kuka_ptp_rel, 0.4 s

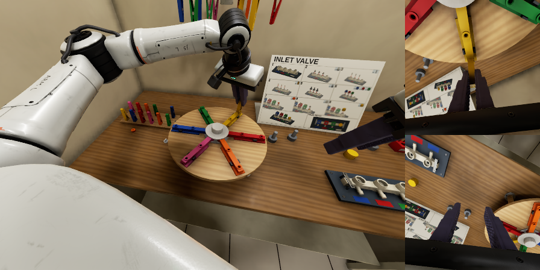R joints 135 43 -106 118 108 -77 37, 433 -138 234, 36 10 -93, -55 83 -12, 50. L joints 101 33 -88 93 -103 78 -131, 606 119 165, 48 -10 -87, 21 98 0, 11. Torso joints 324. Base. Head 28 46. Camera 142 38 444, 61 33 -72, 47 -88 0

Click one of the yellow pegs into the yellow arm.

R: PTP_REL {A1 -0.05, A2 -0.03, A3 -0.01, A4 -0.07, A5 -0.01, A6 0.01, A7 -0.04}
L: PTP_REL {A1 -0.01, A2 -0.03, A3 -0.03, A4 -0.09, A5 0.02, A6 -0.04, A7 -0.05}
L: GRIP(27.8)
